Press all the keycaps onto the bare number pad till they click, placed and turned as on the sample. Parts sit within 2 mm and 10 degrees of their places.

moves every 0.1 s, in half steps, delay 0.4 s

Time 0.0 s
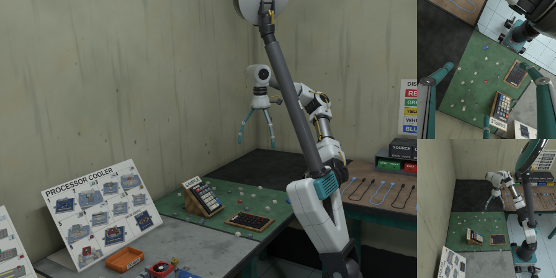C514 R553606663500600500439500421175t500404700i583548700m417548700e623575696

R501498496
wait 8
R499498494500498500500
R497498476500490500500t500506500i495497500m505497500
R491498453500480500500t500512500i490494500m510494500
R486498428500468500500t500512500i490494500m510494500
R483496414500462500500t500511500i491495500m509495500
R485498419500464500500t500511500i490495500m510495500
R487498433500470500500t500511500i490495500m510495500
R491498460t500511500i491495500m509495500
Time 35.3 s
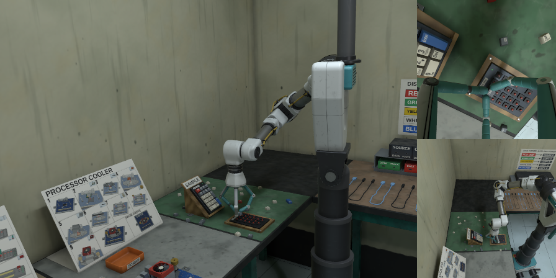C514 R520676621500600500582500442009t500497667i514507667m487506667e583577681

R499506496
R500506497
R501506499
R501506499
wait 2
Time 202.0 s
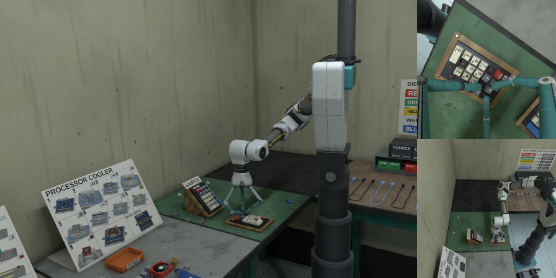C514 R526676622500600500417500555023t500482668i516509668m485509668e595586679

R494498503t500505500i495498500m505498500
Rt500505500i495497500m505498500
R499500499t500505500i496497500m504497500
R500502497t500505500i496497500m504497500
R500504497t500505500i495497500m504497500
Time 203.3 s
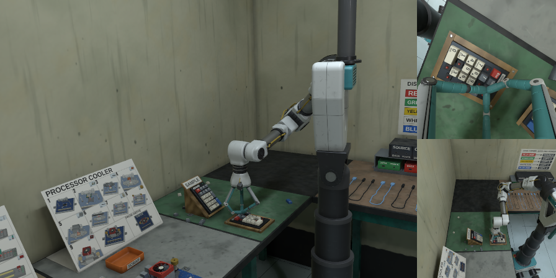C514 R525677623500600500420500560000t500495666i505503667m494503667e595586678

R501500499
R501494499
R501488499
R501488499
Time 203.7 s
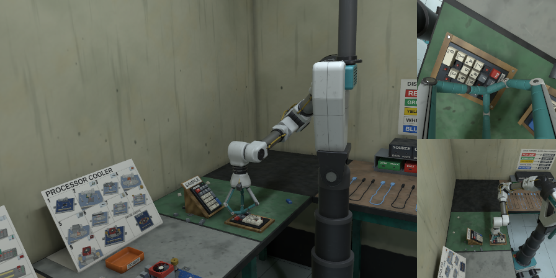C514 R525678623500600500422500562000t500496666i505503667m495503667e595587678

hold
hold
hold
R499474496500498500500i492496495m508495495
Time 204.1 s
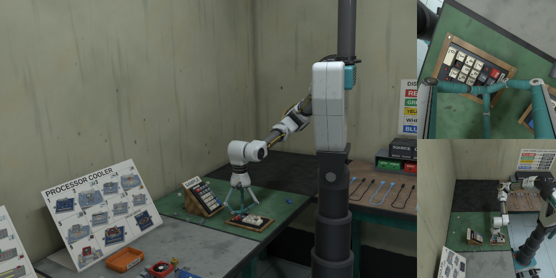C514 R525677623500600500422500562000t500496667i505503667m495503667e595587678

R489452494501492499500t500500498i497499497m503498497
R455448481502474496500t500490500i506504499m494504499e445478499
R418462470502452493500t500485500i513508500m487507500
R387482460500436489500t500485501i513508501m487508501
R373498460501428486500
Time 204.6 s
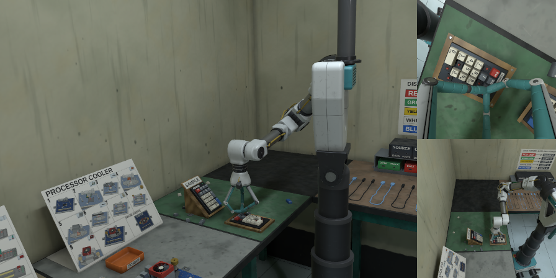C514 R525676623500600500422500562000t500496667i505503667m495503667e595586678

R368510470498428486500
R367518487498432486500m499500500
R374526514498442489500
R383530535496452490500
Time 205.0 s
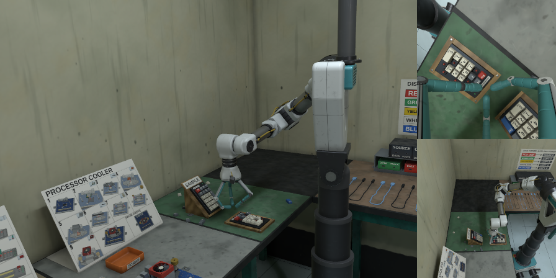C514 R511669618505600501407504536028t500480667i517510667m483510667e574583672

R402532547496462493500
R420530549497470494500e443484444
R443530539500480497500e459490453
R464528526500488500500e472496464
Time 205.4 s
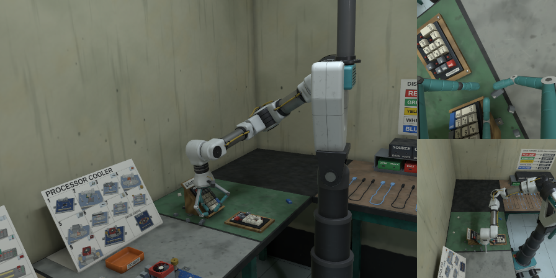C514 R490672616513599503401513501031t500478667i519511667m481511667e557581662

R483518514
R494506505
hold
hold
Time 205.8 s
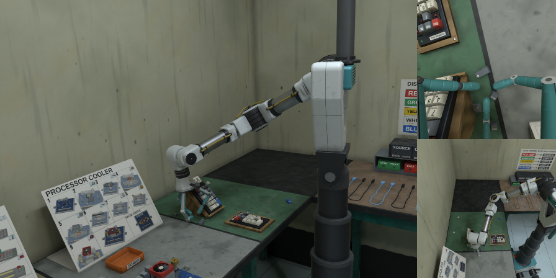C514 R475678625517598503403518481031t500478667i519511667m481511667e546578651

R500502497
R497506497
R497508497
R500506497
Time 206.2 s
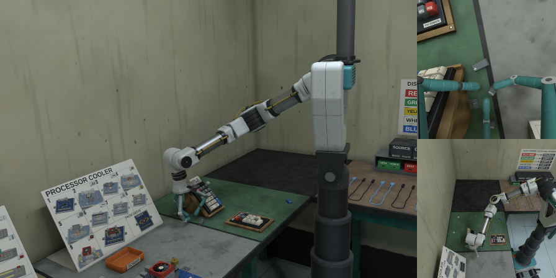C514 R473680627517599503404517479031t500478667i519511667m481511667e544578649

hold
hold
hold
hold
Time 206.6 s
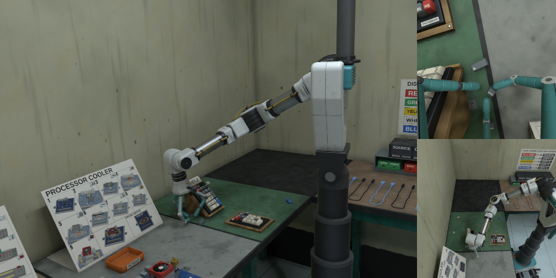C514 R472682627517599504404517479031t500478667i519511667m481511667e544579647

R500498497t500504500i496497500m504498500
R500500497
Rt500504500i496498500m504498500
Rt500504500i496498500m504498500
Rt500504500i496498500m504498500
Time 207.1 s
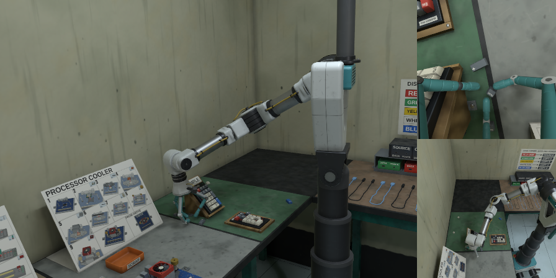C514 R472682627517599504404517479029t500479667i518511667m482510667e544579647

Rt500504500i496498500m504498500
Rt500504501i500501500m501500500
Rt500504501i500501500m500501500
Rt500505500
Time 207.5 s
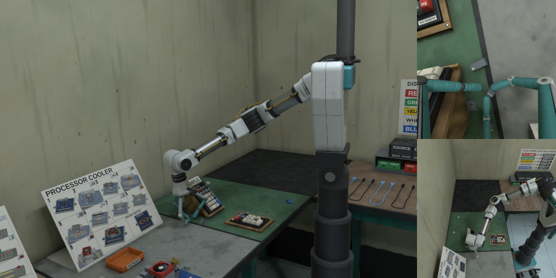C514 R472683626517599504404517479018t500485667i513507668m487508667e544579647

Rt500505500
Rt500505500
Rt500505500
Rt500501499i498499499m502498499
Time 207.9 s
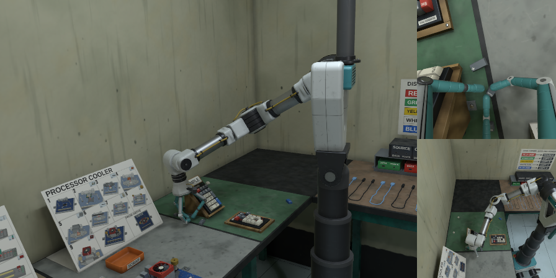C514 R472682627517599504404517479015t500489668i514508668m487508668e544579647

hold
R501494499t500500499i496498498m504498498
R501484499i496498499m504499499
R503468497
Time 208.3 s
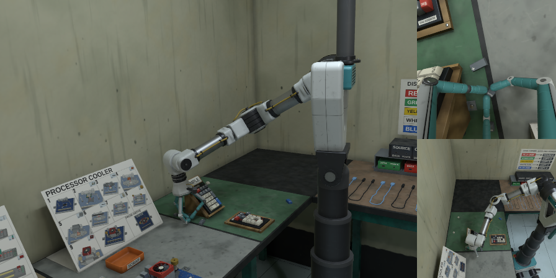C514 R472683627517599504404517479011t500496667i513508668m486508668e544579647

R510452496500496500500
R521446494500492500500
R540454490500486500500m504499498
R557468485500478500500
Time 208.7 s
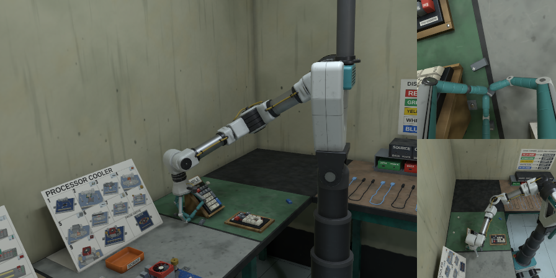C514 R472681627517599504404517479010t500496666i513506668m487507668e544579647

R573482481500472500500
R581490479500468500500e543498550
R587496476500468500500e545498548
R587496476500468500500
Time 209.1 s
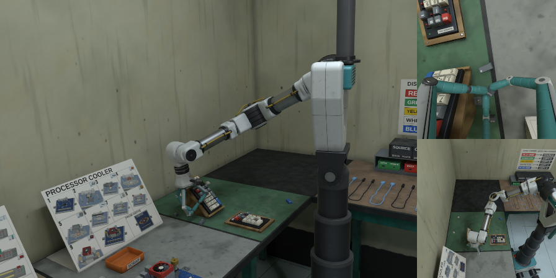C514 R476673626516599505405516473010t500496666i513506668m487506668e547576654

R587498479499468499500
R584498479500466497500
R584498479500468497500
R581498479501468499500
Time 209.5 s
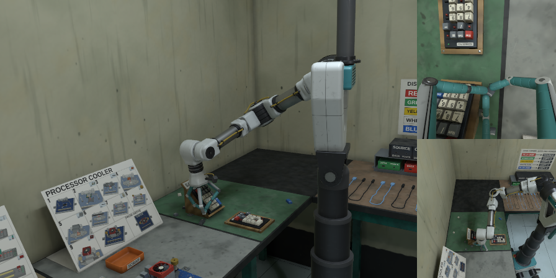C514 R490672623513599508412516455010t500496666i513506668m487506668e555576663

R581500479501470499500
R577500480501470499500
R576502482500470497500
R570506481500472497500e526498517
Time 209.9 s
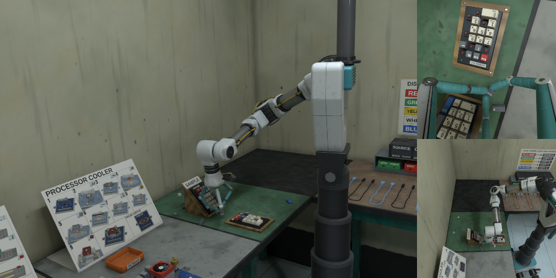C514 R505671619512599510423516439010t500496666i513506668m487506668e562576669

R556514484500480497500
R537520487500486500500
R519516494
hold
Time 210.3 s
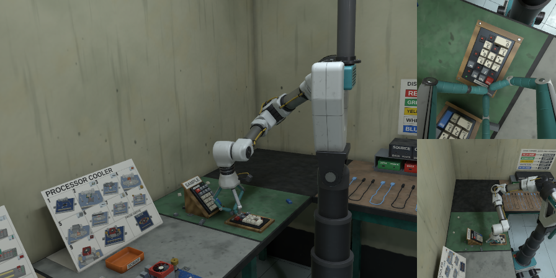C514 R519672616511599513436517425010t500496666i513506668m487506668e569577673

hold
R500498497
hold
hold
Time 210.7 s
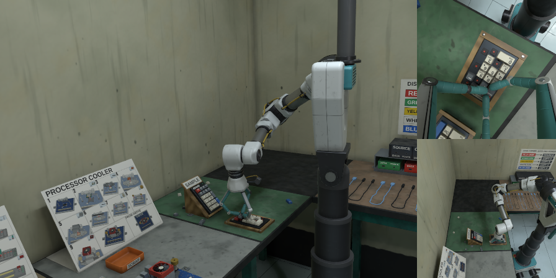C514 R525675615510599514442517420010t500496666i513506668m487506668e572578674

R500500497501504499500
R500504497501510499500
R502506496500510500500
R502506496
R500506497
R500506497
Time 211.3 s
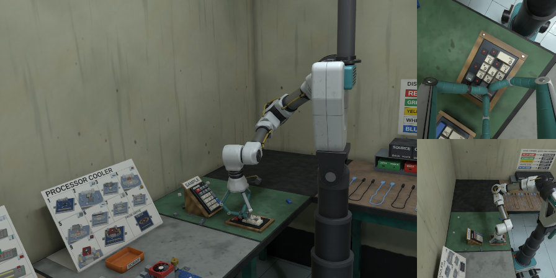C514 R525675615510598514441517421010t500496666i513506668m487506668e572578674

hold
hold
hold
R501500499
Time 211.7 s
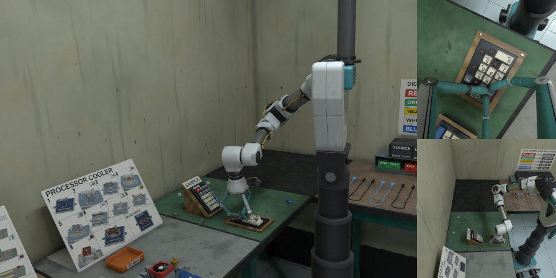C514 R525677615511599513438517423010t500496666i513506668m487506668e572579674

Rt500496501i498501499m502501499
Rt500490501i501503500m499502500
Rt500487501i502503500m498503500
Ri503503500
Ri503503500m498503500
hold
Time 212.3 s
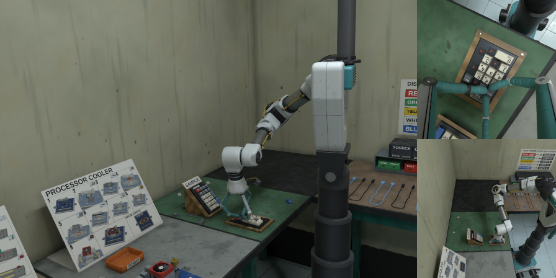C514 R525677615510599513438517423011t500494667i513506668m486506668e572579674

Rm498502501
R500498497i501501501
R500496497
R500494497497500503500
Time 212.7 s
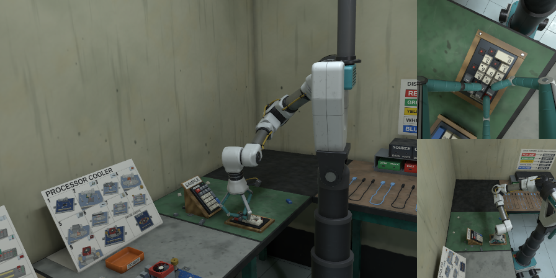C514 R525677615510599513438517423023t500482668i516509667m485509667e572579674

R499494496483500514500
R497494494474500522500i499499500m500499500
R502494496477500519500m501499500
hold
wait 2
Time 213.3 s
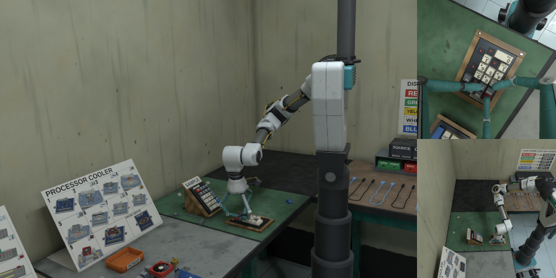C514 R525677614508599510438513423025t500482668i517510668m484510668e574579675

hold
R499498493t500504500i497498500m504498500
R495498491t500505500i496497500m505497500
Rt500505500i496497500
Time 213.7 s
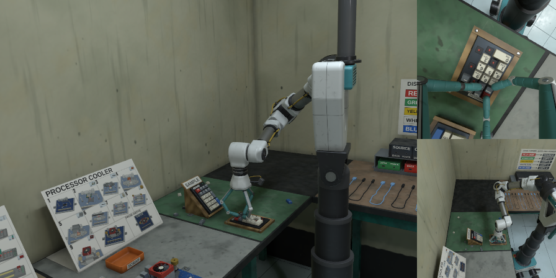C514 R524676613500600500438500422023t500482668i516509668m484509668e582578679

R497500494t500505500i496498500m505497500
Rt500505500i495498500m505497500
R503504497t500505500i495498500
R501506499t500505500i496498500m505497500
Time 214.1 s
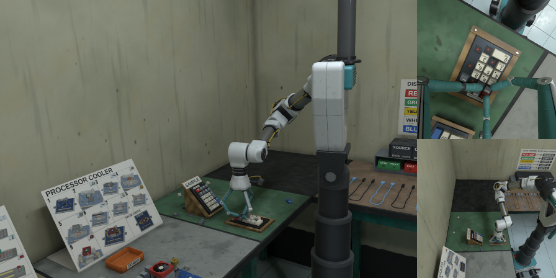C514 R524676613500600500438500422017t500486668i513507668m487507668e581578679

R501510499t500505500i496497500m505497500
R500512497t500504500i496497500
R500516497t500502499i497498498m503498498
R502516496t500504497i494497496m506497496
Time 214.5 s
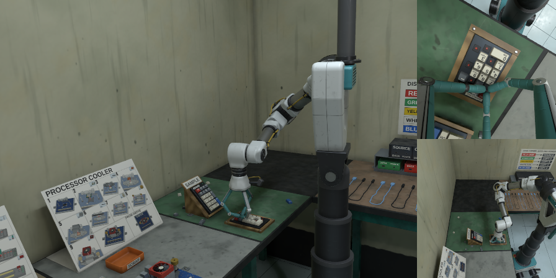C514 R523677612500600500438500422004t500492668i508505668m493504668e581579678

Rt500507497i492495495m509495495
R501508499
R503500497t500506498
R503494497
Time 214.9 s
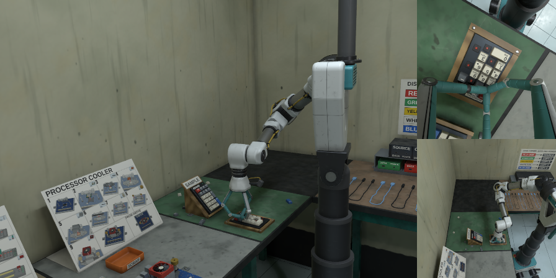C514 R523678612499600500438500422000t500495667i506503668m495503668e581579678

R503488497
R503488497
hold
hold
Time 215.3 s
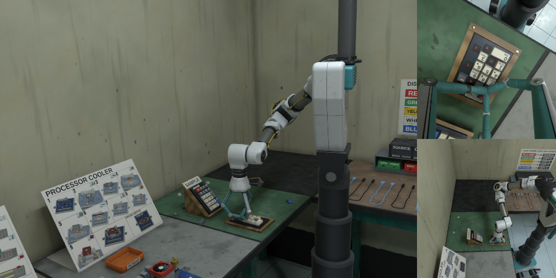C514 R523678612500600500438500422000t500496666i506503667m495503667e581579678

hold
R515488510503498500500m508496495
R533482527504494502500t500499498i498499497m502499497
R562480549507490502500t500487500i509506499m491506499e559466540
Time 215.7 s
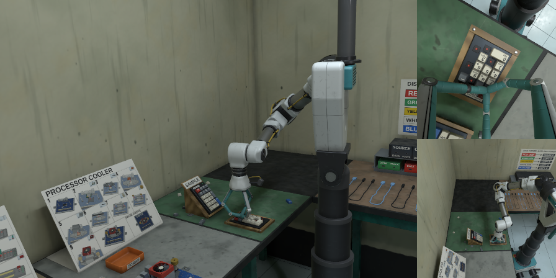C514 R524676612500600500438500422000t500495667i506503667m495502667e581579678

R584486567508484500500t500481501i516510500m483510500
R598494579511478500500t500482502i516510502m483510502
R602498586513470499500m490506501
R604504586516458499500
R604508586519448496500
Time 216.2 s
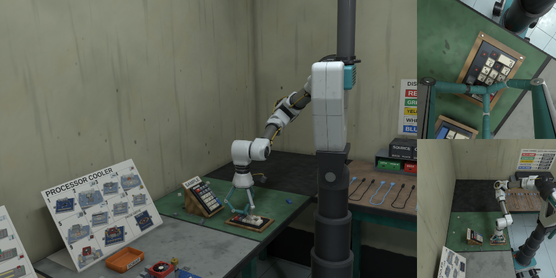C514 R528674617499600502440501420002t500492666i507503666m494503666e586576682

R603514584520438495500
R600514584523436492500e590456517
R602512586524440491500e589454513
R599508583524448491500e586456507
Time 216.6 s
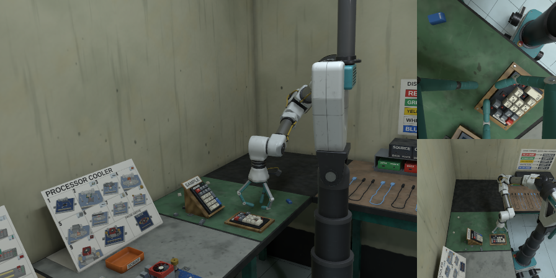C514 R546674632498600509455507411039t500474668i522513668m478513668e603569689

R591506574523460492500e583460504
R580506562520468495500e574470497
R558512545516478496500e555484495
R539516530510486496500e536494494
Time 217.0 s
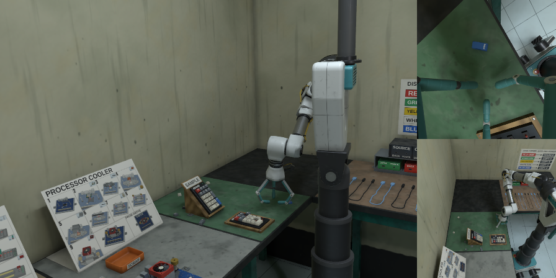C514 R564677649496598521491521403039t500474668i523513668m478513668e619562693

R518514513
R507506504
R501500501501500501500
hold
